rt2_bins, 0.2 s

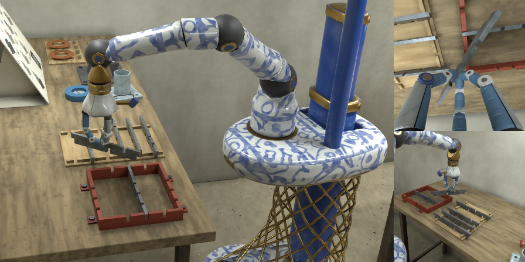R 620 14 955, 1 0 -100, 72 69 1, 1, tips 0 -15 145, 5 3 145, -4 3 145. Base. Camera 1055 1457 1780, -40 -79 -46, -90 42 5

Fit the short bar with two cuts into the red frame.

0 120 162 124 128 129 172 198 128 128 128 128 128 128 128 128 128 128 128 128
